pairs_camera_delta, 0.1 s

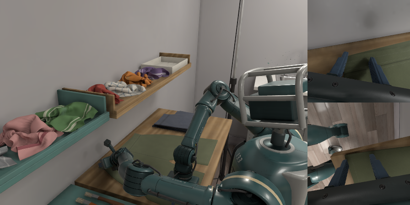R 104 381 960, -1 94 33, -92 -14 36, 50. L -231 292 1237, -52 31 80, 78 -20 59, 49. Base. Camera 1509, 1 -94 -33

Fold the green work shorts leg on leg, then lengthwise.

R: position x=+0 y=+0 z=+0 | L: position x=+1 y=+6 z=+2 rotation rx=-0.1 ry=+0.0 rz=-0.1 grip=-6
